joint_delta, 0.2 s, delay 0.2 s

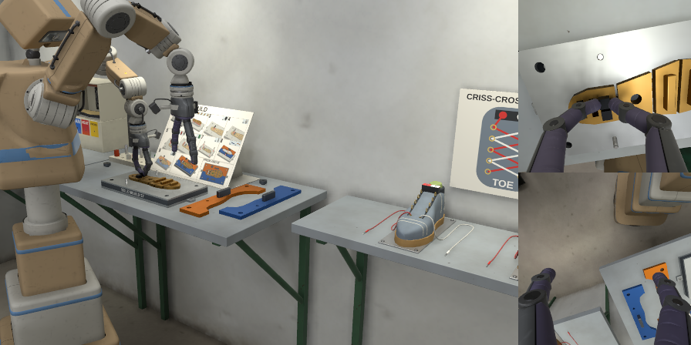R joints -19 145 28 120 -56 40 66, 327 -345 255, 0 0 -100, 0 100 0, 126, tips 0 -74 146, 0 74 147. L joints 106 26 -120 111 -63 2 -80, 367 207 57, 4 -1 -100, 29 -96 3, 9, tips 0 13 144, 0 -12 144. Torso joints 527. Base. Camera -139 -1639 593, 45 85 -28, 88 -47 0

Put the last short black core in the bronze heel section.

L497499499498502497499491t500485493i500523488 B500500500
